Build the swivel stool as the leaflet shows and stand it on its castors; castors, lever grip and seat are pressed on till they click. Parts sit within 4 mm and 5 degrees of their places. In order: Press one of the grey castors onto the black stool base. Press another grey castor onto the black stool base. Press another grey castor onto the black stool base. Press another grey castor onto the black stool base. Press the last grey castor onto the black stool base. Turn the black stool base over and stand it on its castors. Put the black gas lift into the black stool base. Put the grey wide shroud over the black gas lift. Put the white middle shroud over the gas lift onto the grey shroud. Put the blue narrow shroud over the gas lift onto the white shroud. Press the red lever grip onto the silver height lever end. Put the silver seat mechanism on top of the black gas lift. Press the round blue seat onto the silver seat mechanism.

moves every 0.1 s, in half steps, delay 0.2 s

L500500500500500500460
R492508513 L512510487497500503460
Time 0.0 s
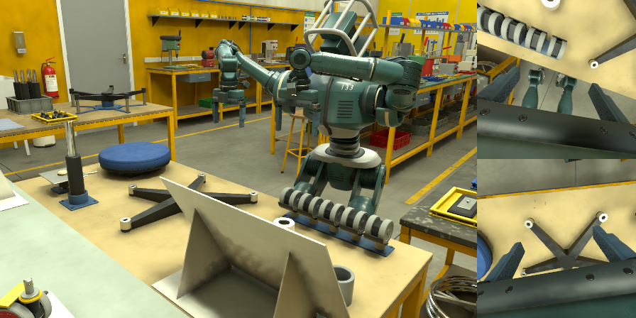C518 R492575593500600500581500442110e487512668 L544568528501600500419501558110e618525521

R478518535 L531524468494502506460
R466528554 L547538447491504510460
R458536568 L558544435487506511500
R452540574 L565548431485504512500
R450540577 L565550431487504511500
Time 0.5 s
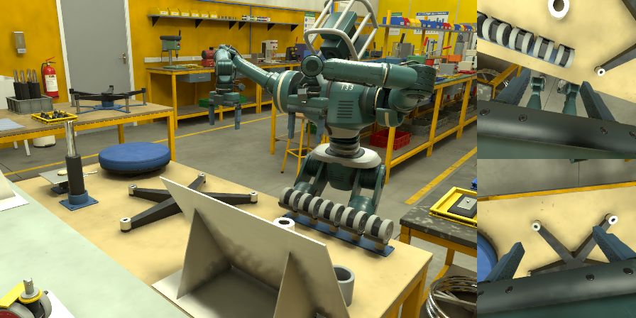C518 R485581604501600499581499442110e485521679 L553575518494600493420499560071e631529515

R458534568 L565550431488506513500
R468528554 L566550428485506512500e594530495
R480518533 L566550428485504512500e592528502
R490508514 L565548431485504512500
L567550430485504512500
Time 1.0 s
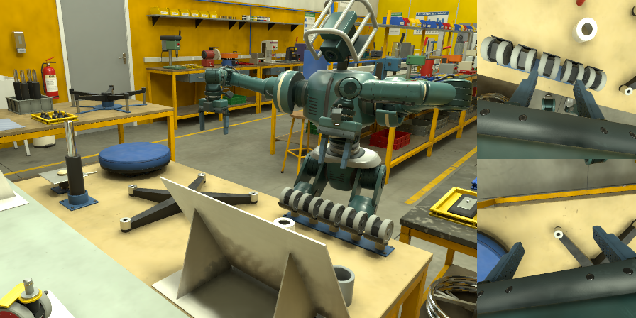C518 R475589619501600499582499442110e485544693 L571589500483597481423499564058e656538513

L568550428485504512500
L566548428485504512500
L565548431485506512500
L559542439486504509500
L548534449487502507500
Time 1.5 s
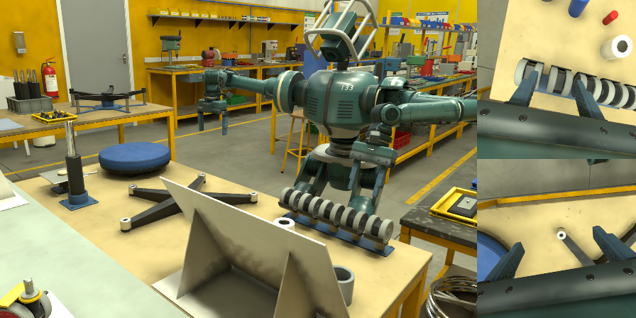C518 R475589619501600499582499442110e485544693 L588602481471591470427499568058e677547517

L529522469491502505500
L512510487
hold
hold
hold
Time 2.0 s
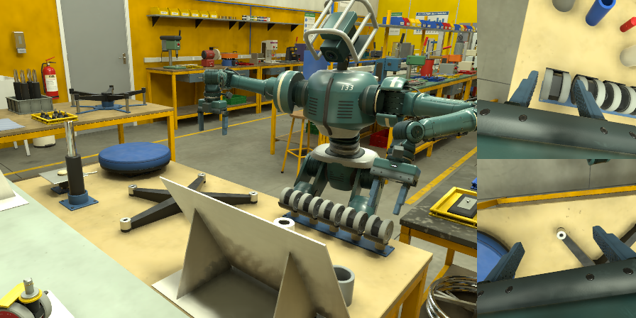C518 R475589619500600500582499442110e485544693 L595607474467588465428500569058e683551520

L498504501
L495526504
L493550505502500499500
L495562504e487510494
L499560503e490508495
L501554502
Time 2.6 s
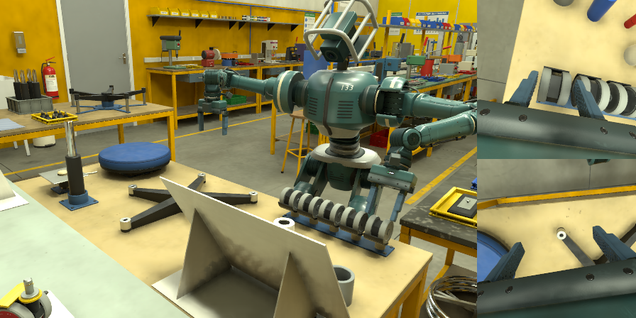C518 R475589619500600500582499442110e485544693 L594615475467588466428500569058e681552519

L501546502
L503528501
hold
L500500500
L500500500500500500460
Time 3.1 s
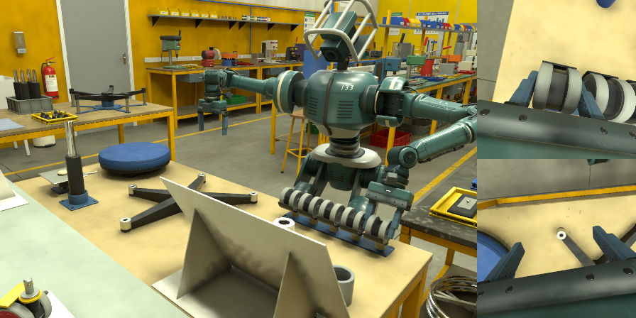C518 R475589619500600500582499442110e485544693 L594625475467588466428500569058e680555519

L500500500500500500460
L500500500500500500460
L500500500500500500490
L500500500500500500490
L500500500500500500490
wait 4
L500474500
L497446499
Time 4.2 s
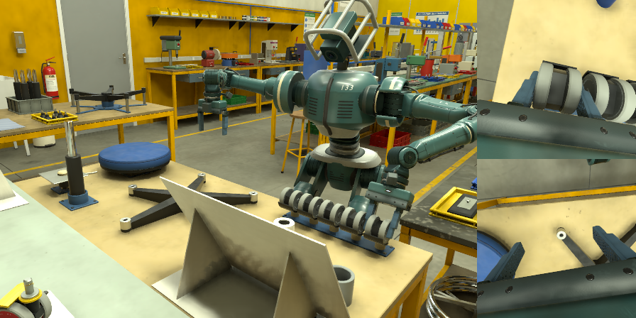C518 R475589619500600500582499442110e485544693 L594625475467588466428500569053e680555519

L499422498
L500414500
L501406502
L503404501
L503418501
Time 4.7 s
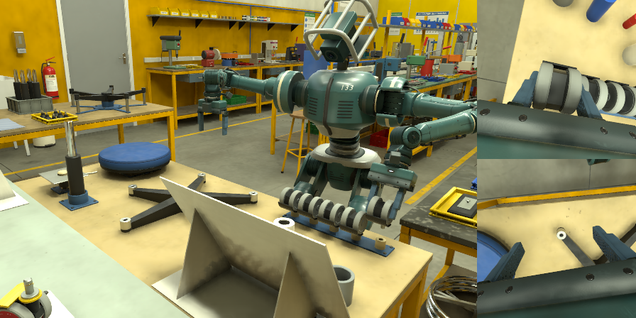C518 R475589619500600500582499442110e485544693 L594606475467588466428500569053e683550520

L500440500
L500468500
L500488500
hold
hold
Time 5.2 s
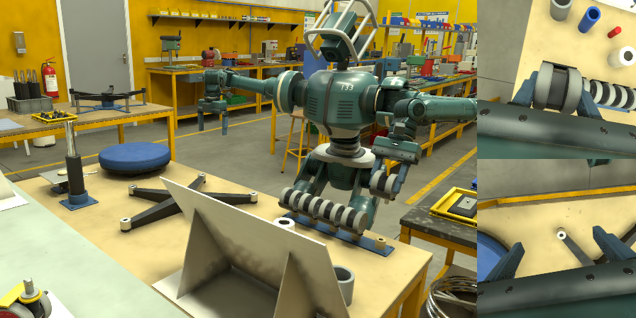C518 R475589619500600500582499442110e485544693 L594593475467588466428500569053e683547521

hold
B501497494
B502491485
B504483473
B505477464
B506472455
B507468449
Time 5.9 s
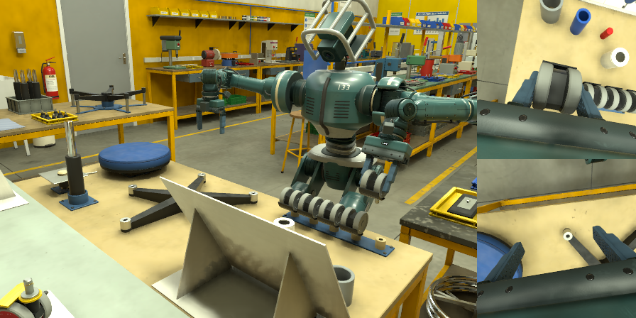C518 R470589628500600500578500438110e484544704 L581593478465588468432500573053e669547518

B507465445
B507464443
B507465443
B507467446
B506470451
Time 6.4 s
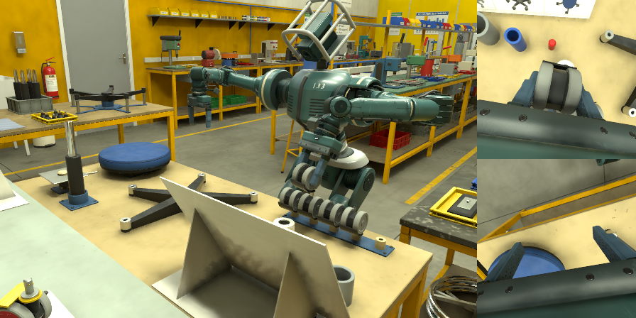C518 R456589663500600499565499424110e484544735 L536593494460588475447500585053e629547516

B505474458
B504479467
B503486477
B502493488
L502500499501500502500 B502496492
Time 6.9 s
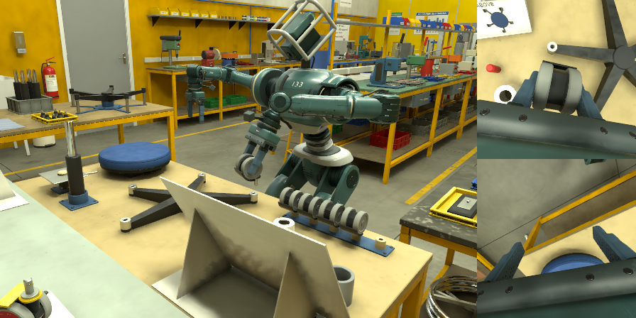C518 R450589692500600499552499415110e489544757 L502592513456588481461500592053e601547519

B506493485
B512485470
B518477454
B522470442
B524466435
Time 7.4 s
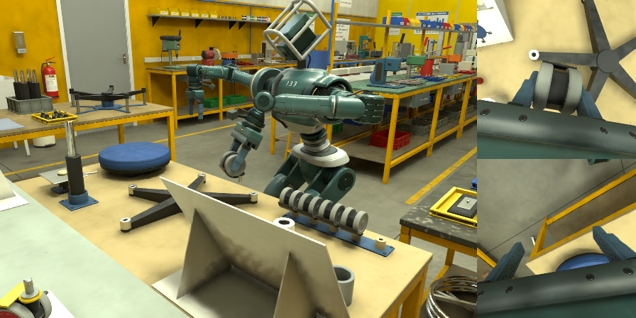C518 R448589703500600500546500411110e491544767 L487593520454588485468499595053e582547520

L500498500 B525465432
B525465433
B523468438
B520472446
B516479457
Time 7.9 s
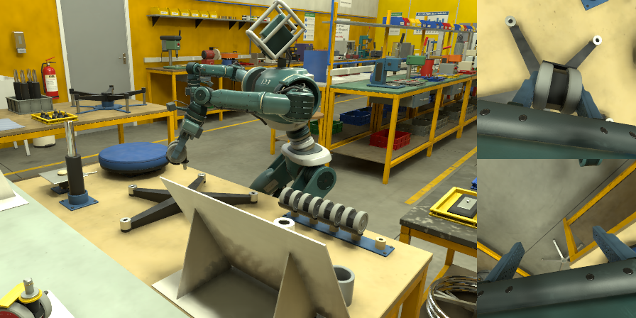C518 R444589742500600499523499403110e501544793 L438593555452588496491500600053e531547532

B511486471
B505494487
hold
hold
hold
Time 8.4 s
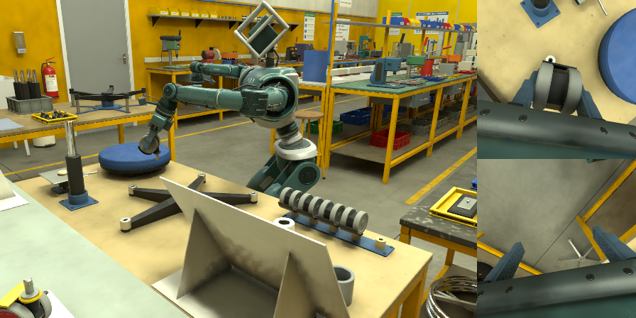C518 R445589761500600499512499401110e507544803 L419593575452588501502500600053e512547540

hold
hold
hold
L503508467500490500500
L507516434499478498500
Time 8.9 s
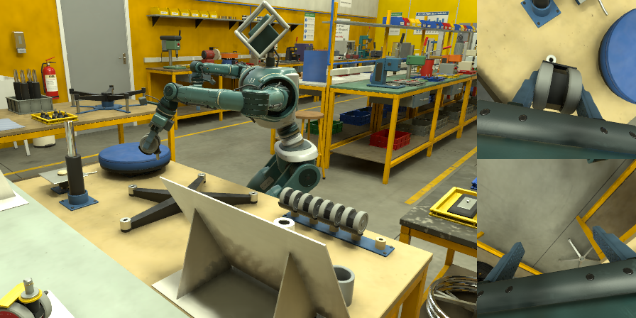C518 R445589760500600499512499401110e507544802 L419593575452588501502500600053e513547540

L509524406499470498500
L511526397499466498500
L510526390499464498500
L510526390498464501500
L512526390498464501500
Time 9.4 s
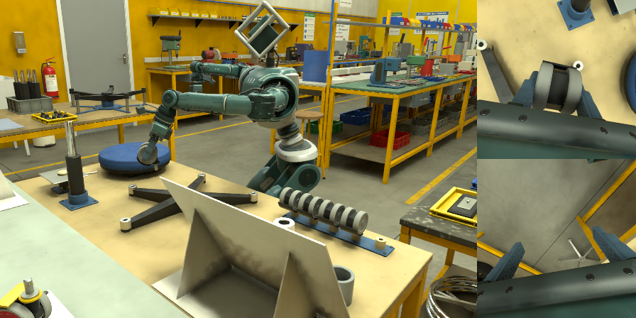C518 R445589760500600499512499401110e507544802 L421598552455589489476500597053e519550538

L512526390499464503500
L510526390497464503500
L510526390497464503500e503502501
L510524390496464506500e496500501
L510522395496466506500e492502501
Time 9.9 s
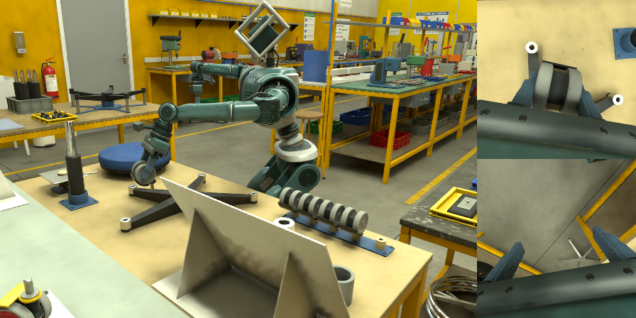C518 R445589760500600499512499401110e507544802 L424606522460587473446501584053e522552537

L510520412496472506500
L506514432498478505500
L504508463499488503500
hold
hold
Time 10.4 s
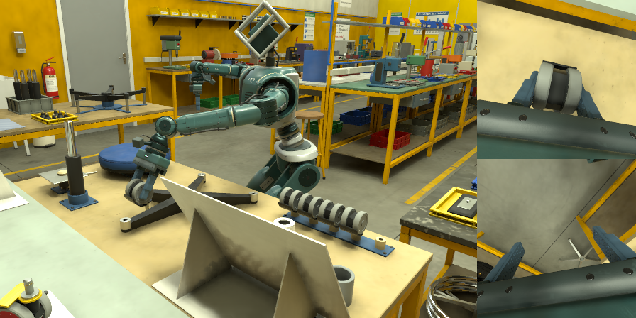C518 R445589760500600499512499401110e507544802 L426611501463585462428500569053e520553538

hold
L467502497
L435506491499500503500
L425508490
L437510488498498501500
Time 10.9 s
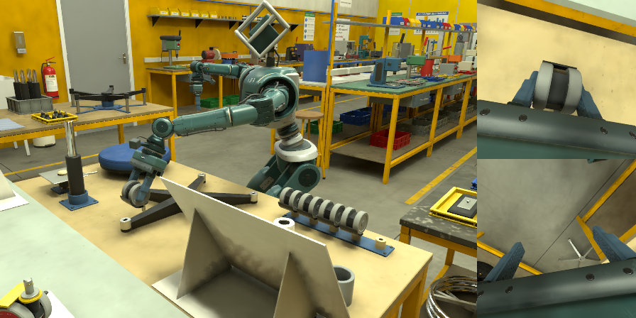C518 R445589760500600499512499401110e507544802 L420611501463585462428500570053e512553540

L461516492
L484522497
L497522499
L500522500
L499526503
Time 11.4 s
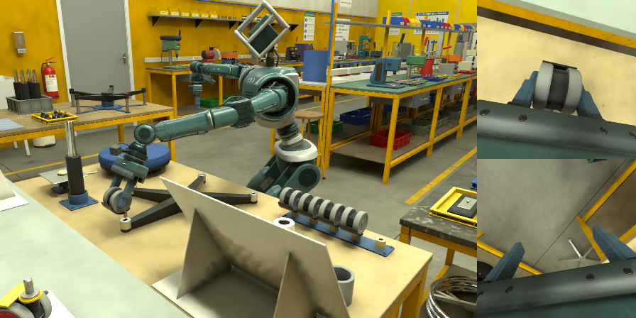C518 R445589760500600499512499401110e507544802 L411616499463584461427500569053e501556544

L501534502
L501542504
L503534501
L503520501
hold
